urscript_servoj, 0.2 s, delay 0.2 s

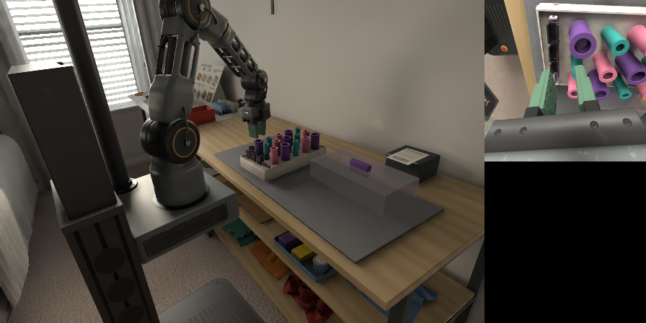R joints -17 15 120 0 45 -82, 423 107 154, -1 -1 -100, 99 15 -1, 27. Torso joints 480. Base. Camera -175 -673 510, 50 75 -43, 81 -59 -8
servoj([-0.2886, 0.2697, 2.0930, -0.0067, 0.7917, -1.4311])
rq_move(181)
set_torso([0.480])
set_base([0.000, 0.000, 0.0000])

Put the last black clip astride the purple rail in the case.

servoj([-0.3815, 0.3939, 1.9332, -0.0048, 0.8236, -1.6358])
rq_move(174)
